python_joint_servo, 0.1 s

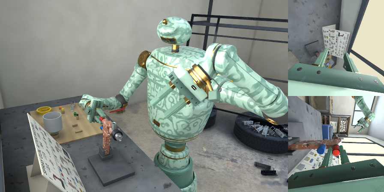R joints 30 17 -23 99 127 -76 -149, 460 -3 215, 1 100 1, -27 0 96, 22. L joints 2 90 42 111 -100 94 -110, 438 401 435, 62 -35 -71, 69 -18 70, 52. Torso joints 337. Base. Camera 805 869 708, -51 -78 -37, -85 53 4
right.servo_j([0.518, 0.302, -0.405, 1.723, 2.208, -1.329, -2.608])
right.gripper.move(0.022)
left.servo_j([0.034, 1.575, 0.729, 1.946, -1.752, 1.642, -1.923])
left.gripper.move(0.052)
torso.move(0.337)
base.move(0.000, 0.000, 0.000)

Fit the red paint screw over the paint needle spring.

right.servo_j([0.535, 0.333, -0.445, 1.731, 2.214, -1.281, -2.424])
right.gripper.move(0.000)
left.servo_j([0.034, 1.574, 0.729, 1.944, -1.752, 1.644, -1.925])
